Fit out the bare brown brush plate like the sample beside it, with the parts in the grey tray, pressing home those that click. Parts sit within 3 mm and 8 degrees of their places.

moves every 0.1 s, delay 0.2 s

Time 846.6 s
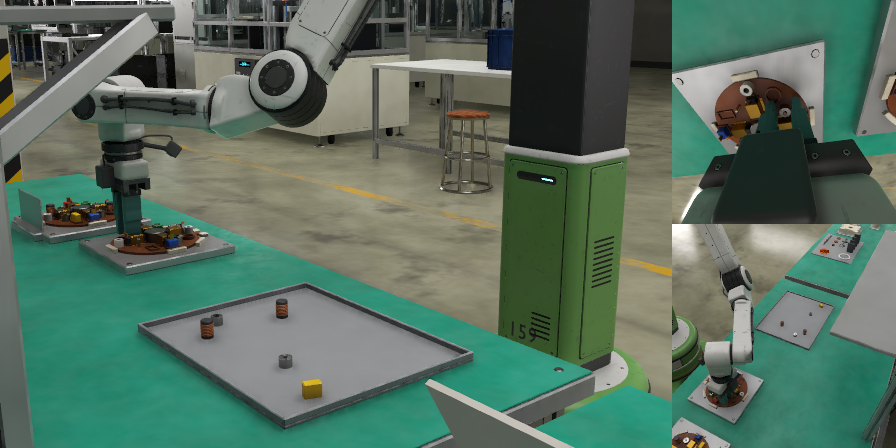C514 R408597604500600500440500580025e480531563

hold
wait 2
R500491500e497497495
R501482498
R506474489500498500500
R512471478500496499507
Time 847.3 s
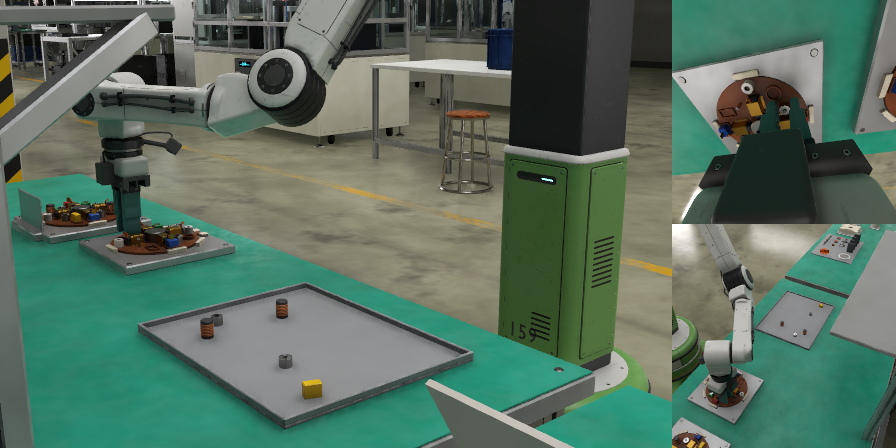C514 R408594603500600500440500580019e480530562

R518477465500495499500
R522488457500493500500
R525495453500492500500e537512487
R525498453500493499500
R524500452500493499500
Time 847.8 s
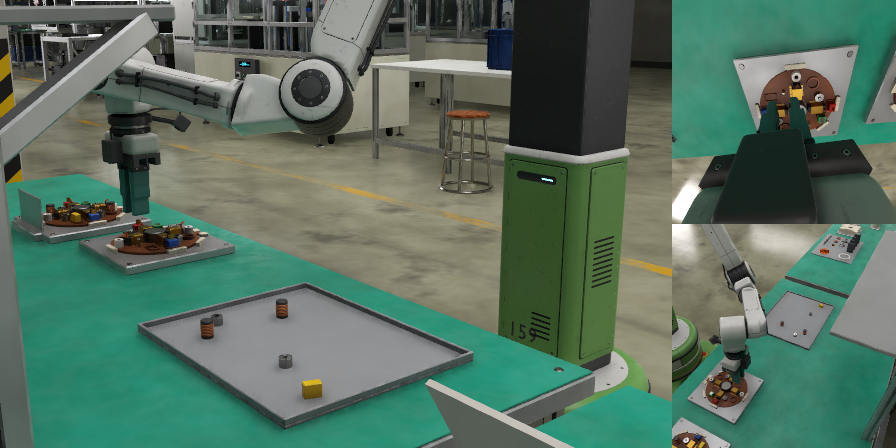C514 R416583587500600500432500574020e491534556

R525500452500492500500
R525500452499492500500e532505497
R525500452499493499500
R525501452500493499500
R525500452500493499500
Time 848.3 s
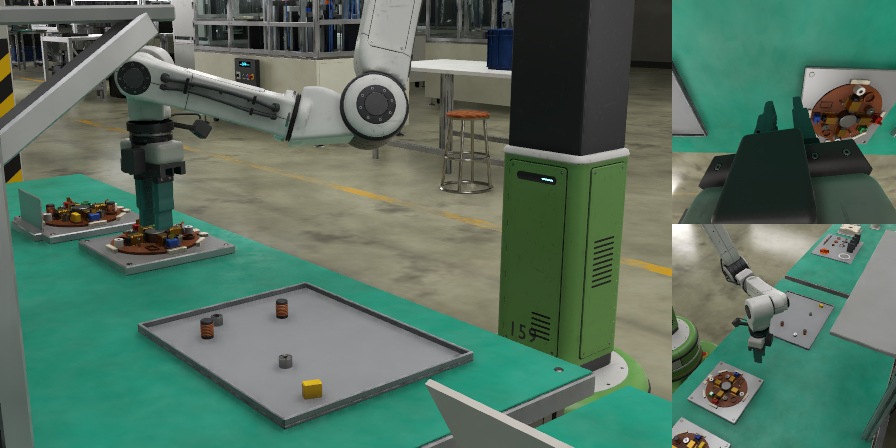C514 R430583561500600500423500563026e510538553

R524500452500492499500
R524500452500492500500e520498491
R525500453499493500500e519496489
R525500452499493500500
R524503453500492500500
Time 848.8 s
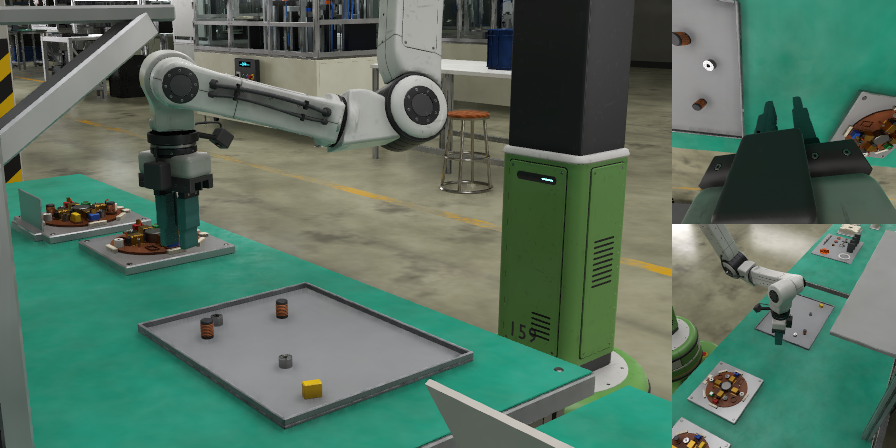C514 R443583535500600500415500552026e523539550

R524507454500492499500
R521513460500494499500
R516518468500495500500
R509519482
R504516493499499500500
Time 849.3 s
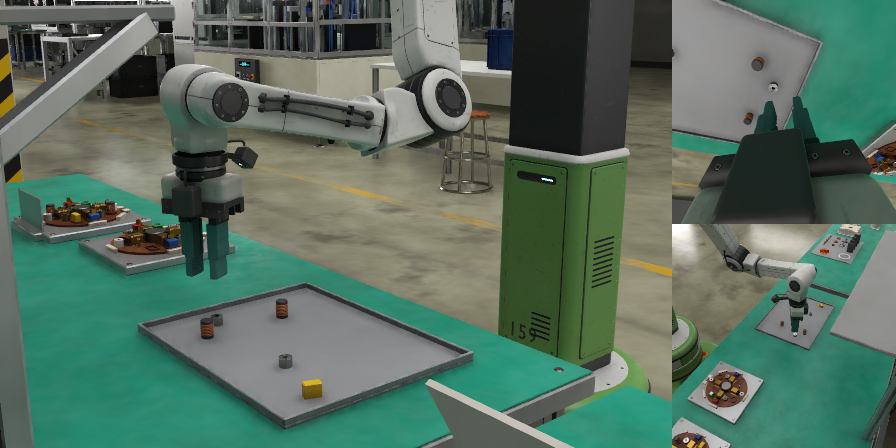C514 R455588511501600501409500540026e531537546

R500509499
hold
hold
hold
R501505501e502500499
R501510501
